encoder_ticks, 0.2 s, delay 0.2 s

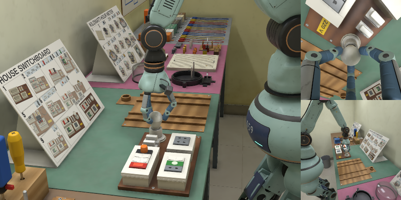R joints 9 22 125 3 25 5, 373 -61 87, 1 0 -100, 96 -29 1, 39, tips 0 -28 146, 24 14 146, -23 13 146. Torso joints 285. Base. Camera 613 1020 611, -19 -90 -39, -98 22 -3
2150,2301,3474,2085,2330,2106,39,0,-28,146,24,14,146,-23,13,146,285,0,0,2048

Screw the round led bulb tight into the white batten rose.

2150,2303,3473,2089,2332,2678,24,0,-21,144,17,9,143,-16,8,143,285,0,0,2048
